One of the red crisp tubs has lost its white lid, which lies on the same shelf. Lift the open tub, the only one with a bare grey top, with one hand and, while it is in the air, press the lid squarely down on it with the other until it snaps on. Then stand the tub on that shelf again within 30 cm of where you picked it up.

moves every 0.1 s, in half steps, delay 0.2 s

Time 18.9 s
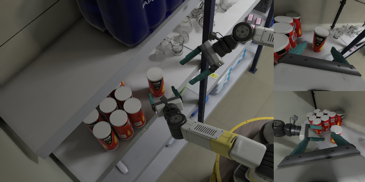C557 R513734414418553479474499597098e645705386 L485763412477546586597500525100e568705304

hold
hold
hold
hold
hold
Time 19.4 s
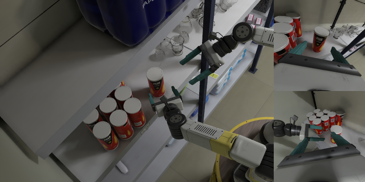C557 R513734414418553479474499597098e646705386 L485763412478546586597500525100e568705304

done
